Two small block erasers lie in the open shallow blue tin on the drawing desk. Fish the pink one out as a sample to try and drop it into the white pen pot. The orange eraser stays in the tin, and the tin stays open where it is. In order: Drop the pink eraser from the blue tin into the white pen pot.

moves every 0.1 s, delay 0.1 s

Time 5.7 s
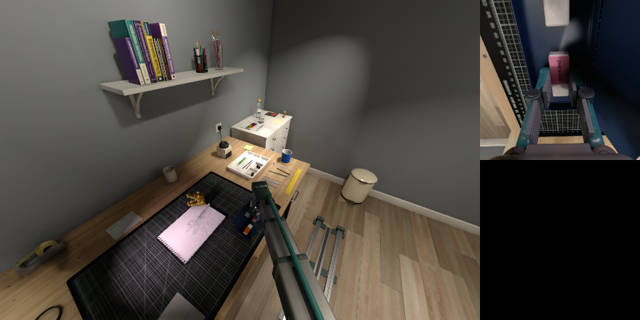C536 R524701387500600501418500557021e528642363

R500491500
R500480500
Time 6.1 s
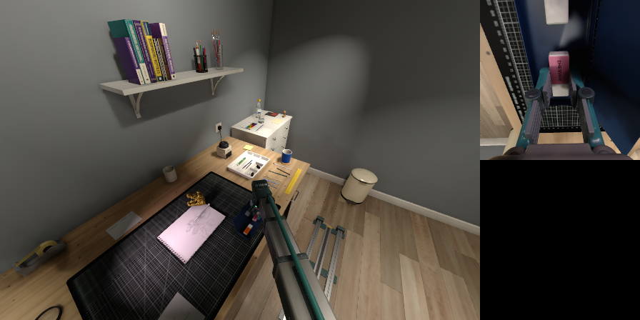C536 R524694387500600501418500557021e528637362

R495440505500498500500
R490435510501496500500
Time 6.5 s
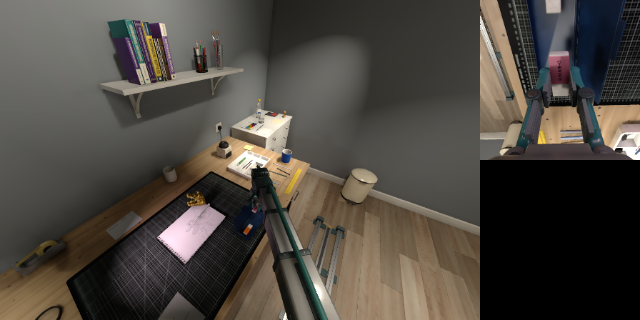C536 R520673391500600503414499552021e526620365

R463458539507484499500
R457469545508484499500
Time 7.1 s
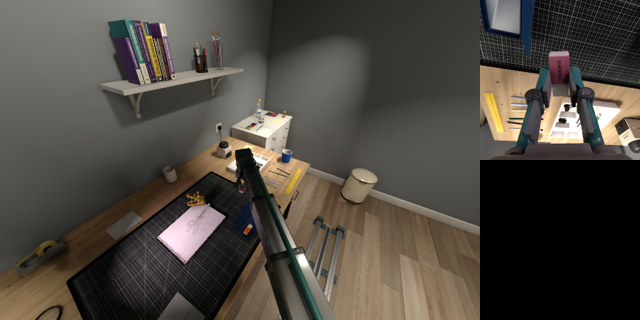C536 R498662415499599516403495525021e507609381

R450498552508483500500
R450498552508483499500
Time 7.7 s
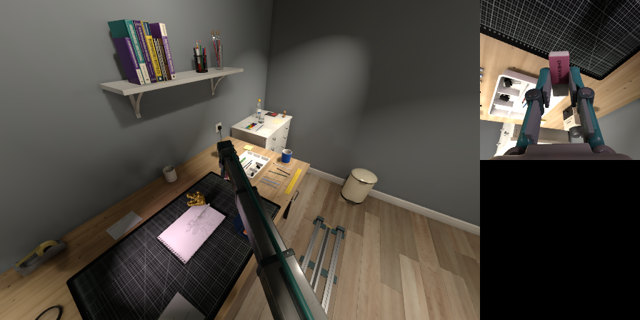C536 R475662439495596527400495498021e486609400

R449498552507483500500
R449498553508483499500
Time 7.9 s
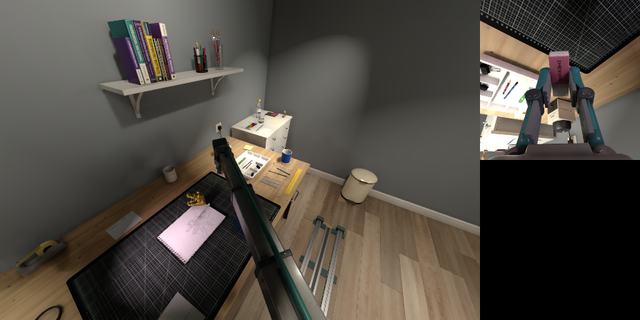C536 R466661447492595530401496488021e480609407

R450498552508484499500
R452498550508484499500
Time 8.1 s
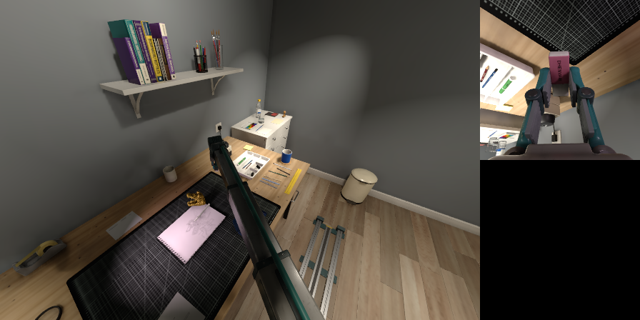C536 R455661458489593534403497476021e473610414

R457498545507485500500
R463498539506487500500
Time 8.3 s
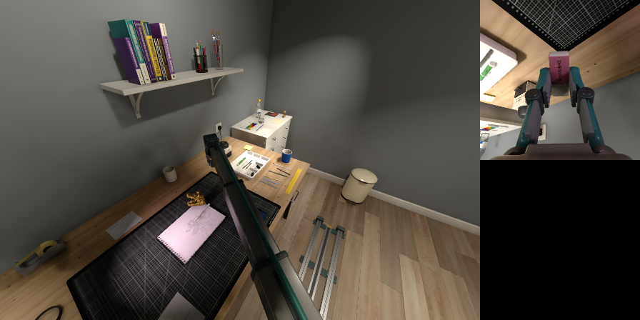C536 R450660464487592536405499469021e467610421

R471499529505490500500
R479499521504493500500
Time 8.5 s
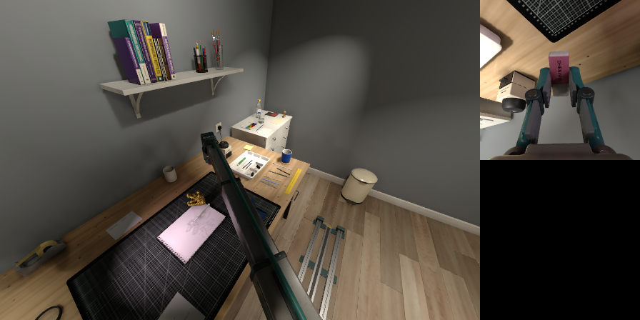C536 R444660470485591538407500463021e463610426

R487499512
R494499506
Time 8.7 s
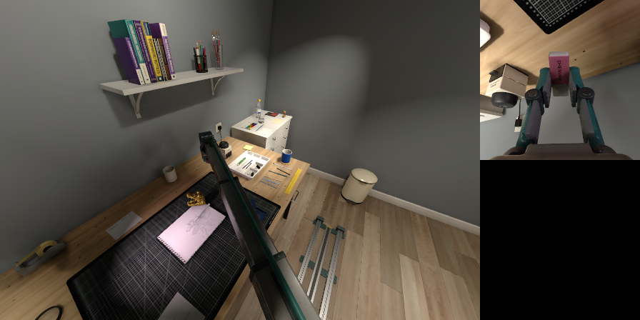C536 R441660473483591539408500460021e461611428

hold
hold
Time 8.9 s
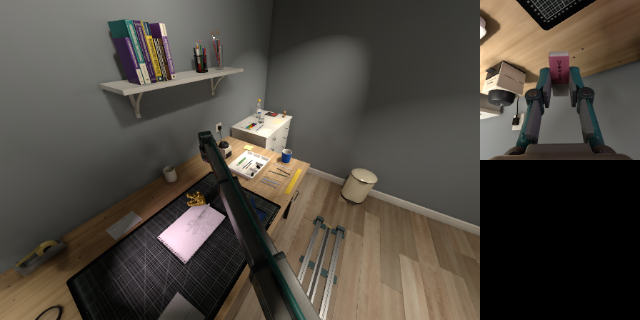C536 R441660473483590539408500460021e461611428

hold
B502500502
B510500508
B521500519
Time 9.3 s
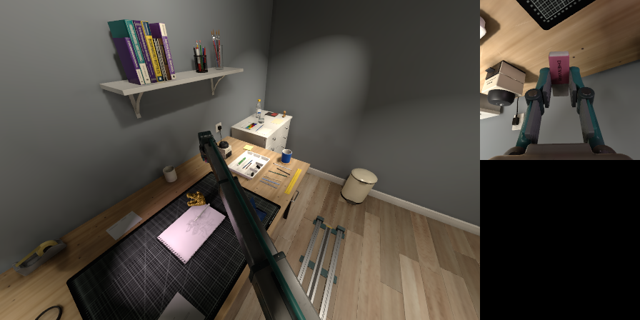C536 R440660473483590539408500460021e460611428

B534499530
B545498539
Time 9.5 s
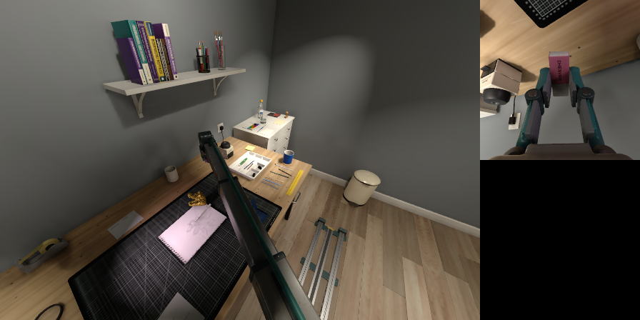C536 R438660474482590539409500458021e457611430

B554497547
B561495553
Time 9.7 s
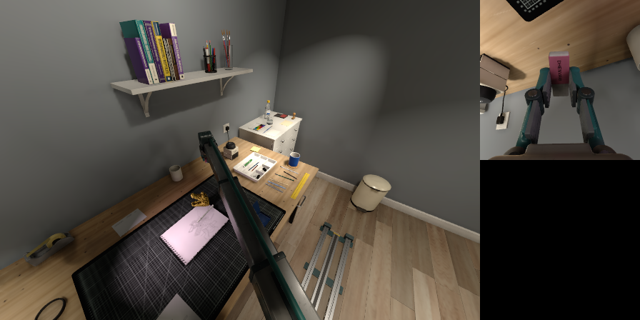C535 R432656476482590539410500457021e451607433

B566492558
B568489560
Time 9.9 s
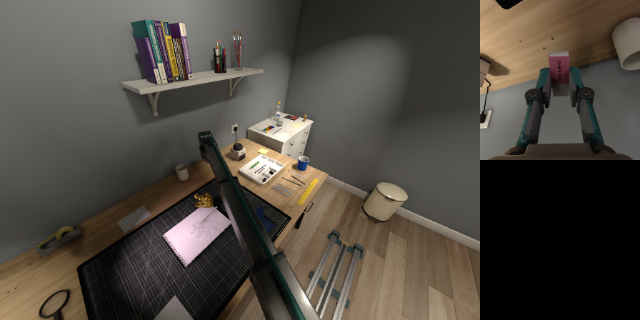C535 R431657475481590538411500454021e454607432

B567487559
B563485556
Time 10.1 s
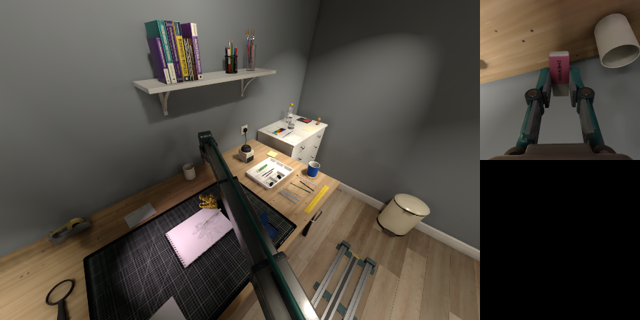C536 R436658477482591538410500457021e455608434

B557483552
B549483546
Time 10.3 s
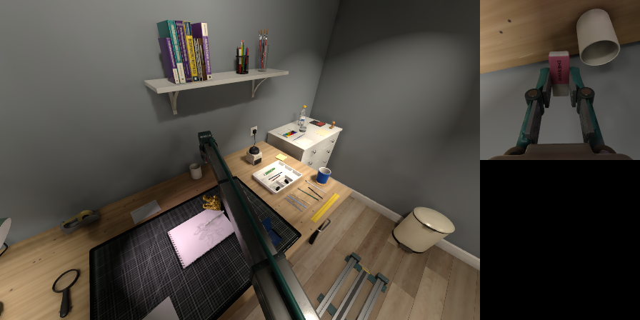C536 R432658469481591538410500456021e452608425

B539485538
B529488528
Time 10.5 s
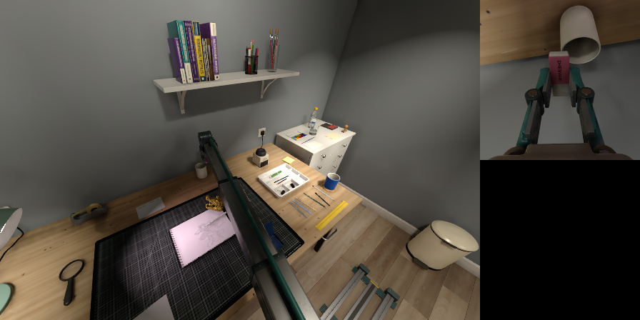C536 R437659476482590539409500458021e457609431

B518492518
hold
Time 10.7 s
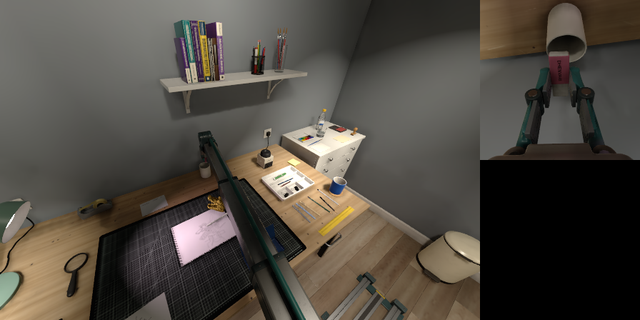C536 R444661472483590539409500460021e464612427

hold
hold
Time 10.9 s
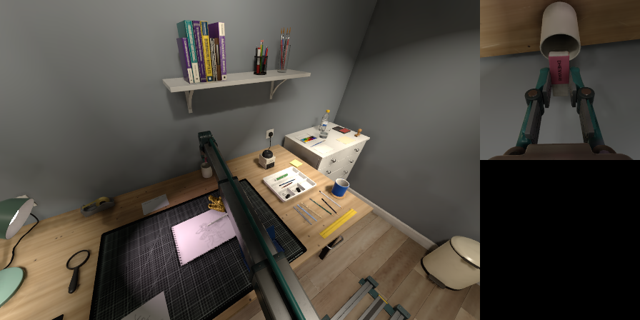C535 R438656474483590539408500460021e458607429

hold
hold
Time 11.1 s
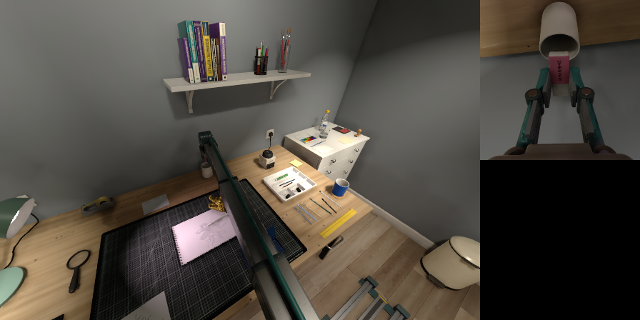C536 R446661473484590539408500461021e466612428

hold
R499501501
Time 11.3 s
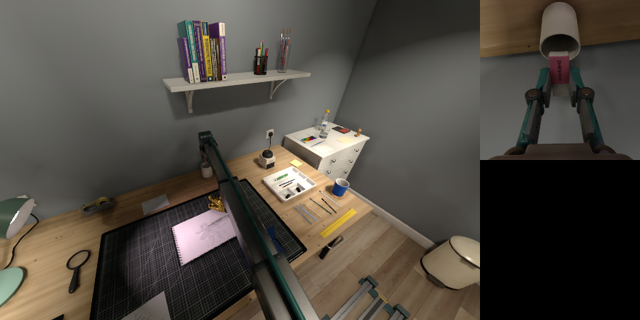C535 R439656474483590539408500460021e458607429

R497505507
R494510515
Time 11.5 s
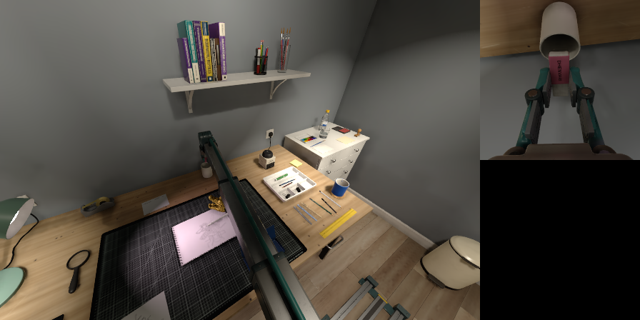C535 R438657476483590539408500460021e458607430

R491518522
R489525526
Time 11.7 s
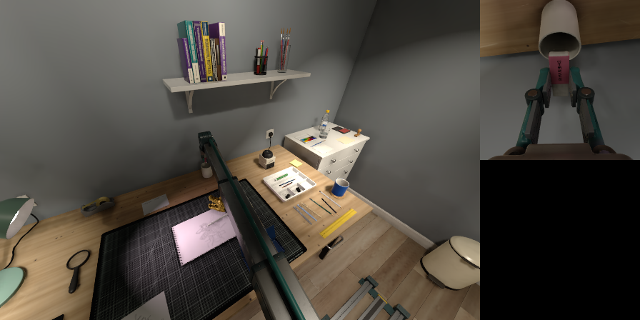C535 R437659478483591539408500460021e457609433

R491531522
R493535515
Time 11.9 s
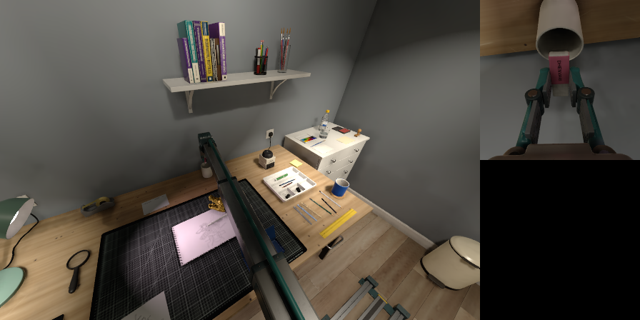C535 R435664483483591539408500460021e455614438

R497532507
R499527502
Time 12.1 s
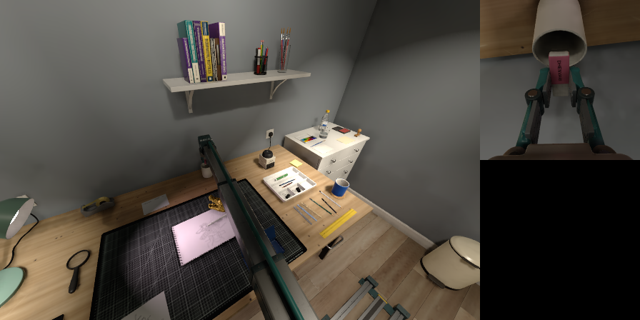C535 R435670484483591539408500460021e454619439

R500523500
R500521499
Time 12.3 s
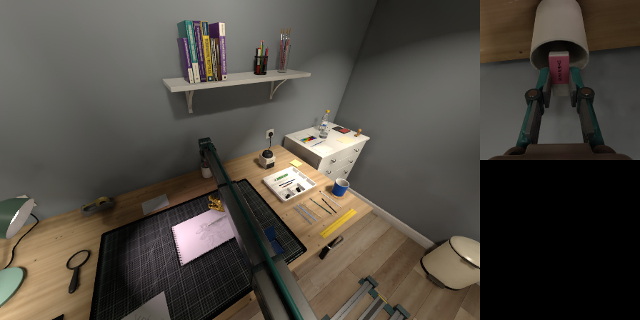C535 R435674484483590539408500460021e454623439

R500519500
R500517500
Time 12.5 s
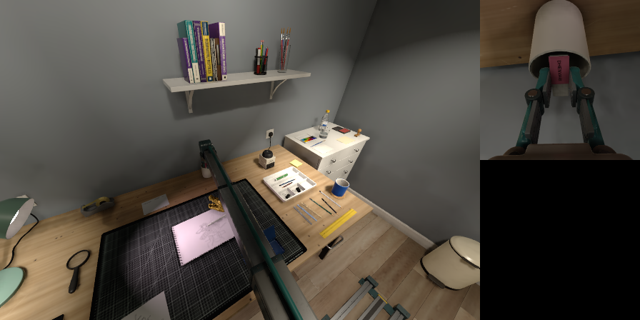C535 R435678484483590539408500460021e454626439

R500512500
hold
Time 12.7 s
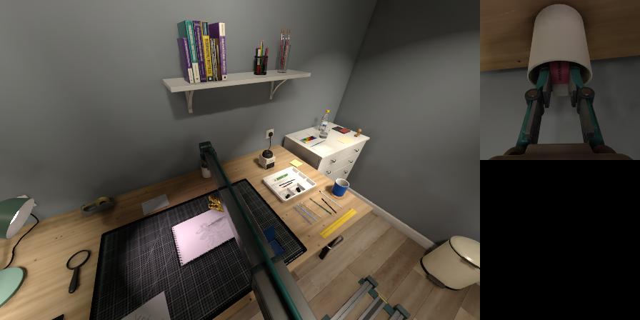C535 R435680484483590539408500460021e454628439

hold
hold
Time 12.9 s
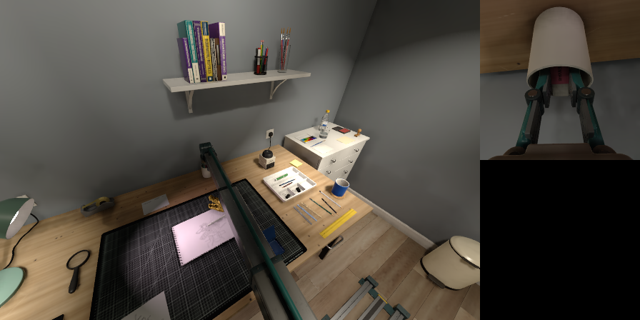C535 R435680484483590539408500460021e454628439

R500500500500500500510
R500500500500500500508
hold
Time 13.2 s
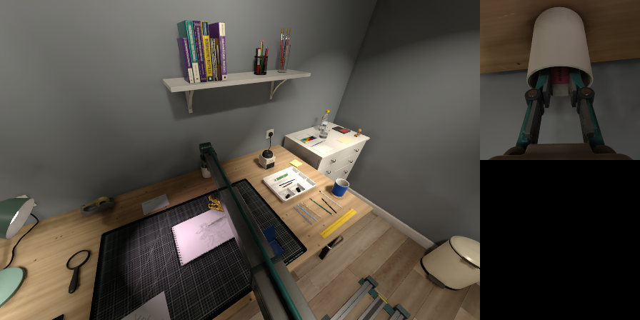C535 R435680484483590539408500460025e454628439

hold
R500498500
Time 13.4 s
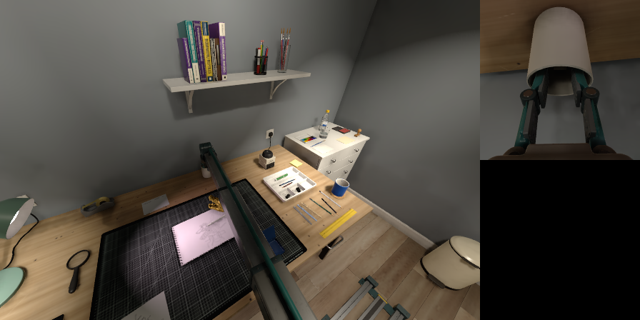C535 R435680484483590539408500460029e454628439

R500491500
R500482499
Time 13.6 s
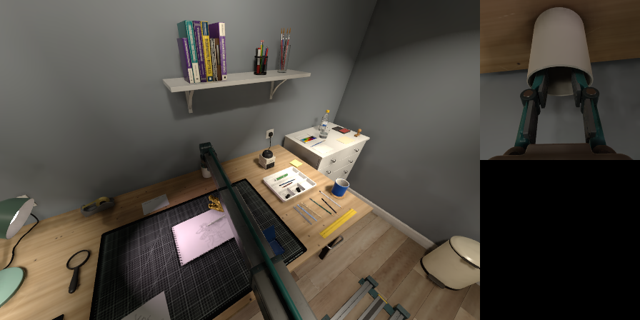C535 R435680484483590539408500460029e454628439

R501472496
R503465493500500500540
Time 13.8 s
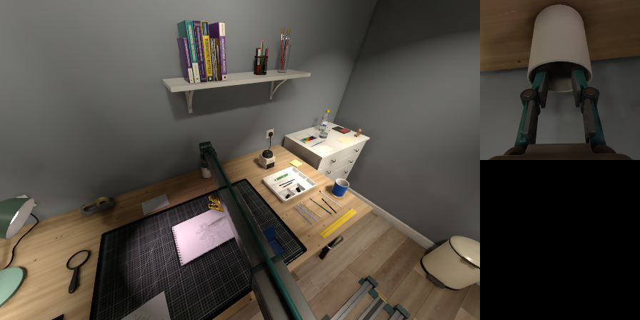C535 R435677484483590539408500460029e454624439

R506458487500500500540
R508454482500500500540
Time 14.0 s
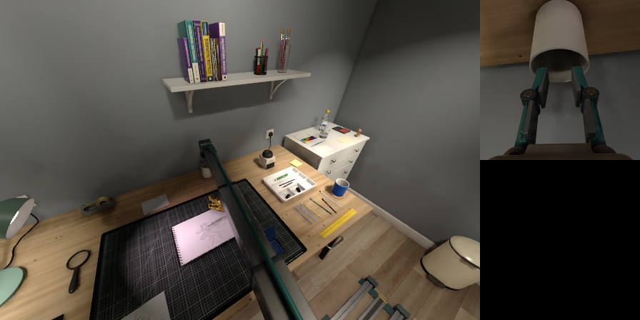C535 R435671483483590539408500460030e455618437

R509456480500500500538
R508462481
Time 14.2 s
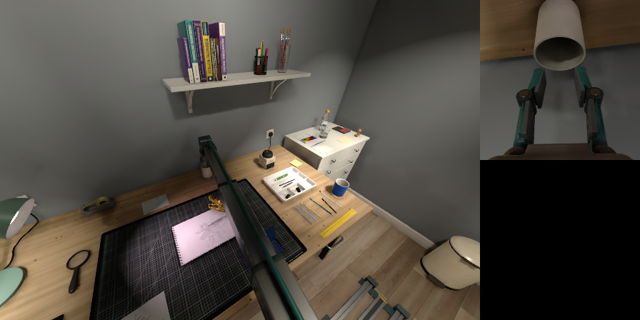C535 R437663480483590539408500460048e456611434

R506472485
R504479490
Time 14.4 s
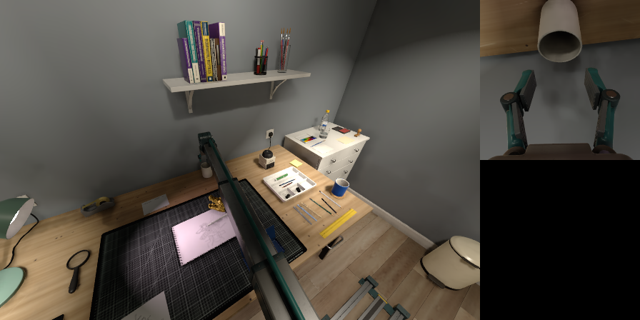C535 R438656476483590539408500460070e458606431

R502488494
hold
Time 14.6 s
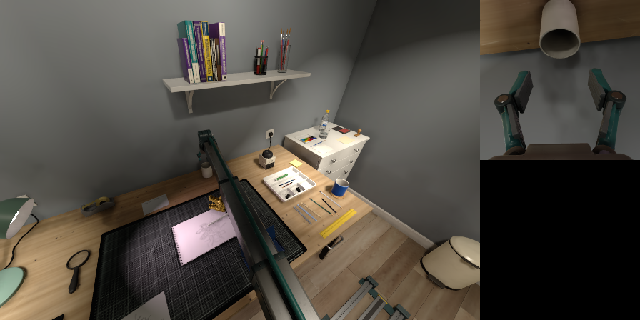C535 R439653475483590539408500460070e458604430

hold
R500500500
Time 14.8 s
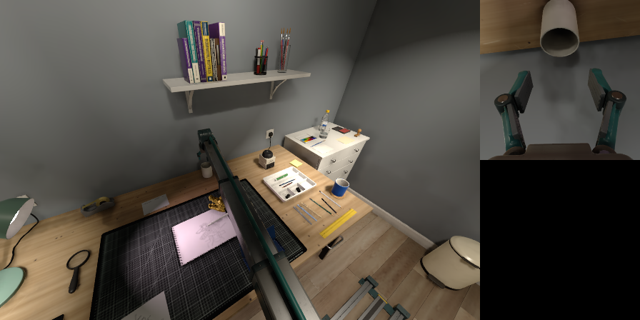C535 R439653475483590539408500460070e458604429

hold
hold
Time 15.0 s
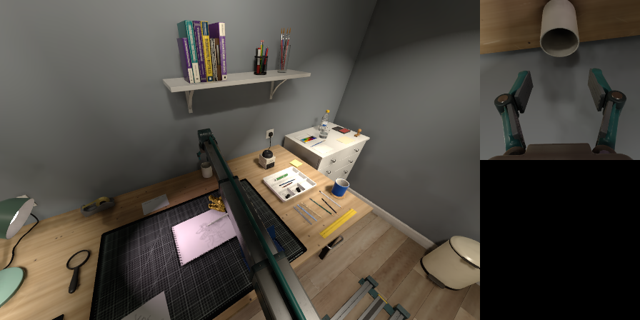C535 R439653474483590539408500460070e458603429

hold
hold
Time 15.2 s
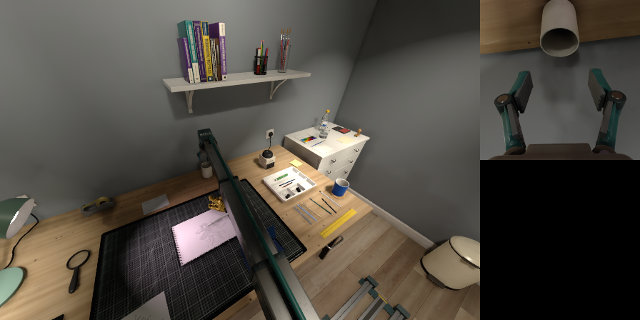C535 R439653474483590539408500460070e458603429

hold
hold
